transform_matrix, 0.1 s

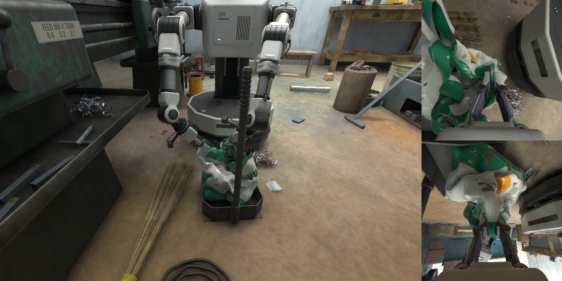R 554 -99 250, -24 60 -77, -93 -37 0, 13. L 492 6 242, -50 -45 -74, -86 33 38, 3. Camera 1303 -1 733, -85 -8 -52, -10 100 0
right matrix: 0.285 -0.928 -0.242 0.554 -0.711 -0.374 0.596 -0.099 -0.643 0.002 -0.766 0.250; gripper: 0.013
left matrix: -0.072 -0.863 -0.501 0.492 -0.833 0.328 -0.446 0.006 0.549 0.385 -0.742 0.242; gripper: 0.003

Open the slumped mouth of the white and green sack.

right matrix: 0.285 -0.928 -0.241 0.554 -0.712 -0.373 0.595 -0.099 -0.642 0.002 -0.767 0.250; gripper: 0.000
left matrix: -0.073 -0.863 -0.501 0.490 -0.833 0.329 -0.445 0.011 0.549 0.385 -0.742 0.245; gripper: 0.000
